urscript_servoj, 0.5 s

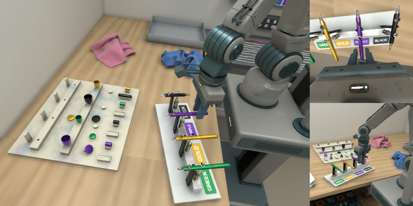R joints -20 7 21 133 -3 39 28, 322 218 910, 1 2 -100, 27 -96 -1, 24. Torso joints 453. Base. Camera 441 654 1341, 3 -72 -70, -99 -13 9
servoj([-0.3506, 0.1246, 0.3592, 2.3223, -0.0593, 0.6866, 0.4843])
rq_move(200)
set_torso([0.453])
set_base([0.000, 0.000, 0.0000])

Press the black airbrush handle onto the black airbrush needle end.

servoj([-0.3100, 0.1019, 0.3368, 2.2671, -0.0389, 0.7621, 0.4222])
rq_move(193)
set_base([0.000, 0.000, -0.0003])
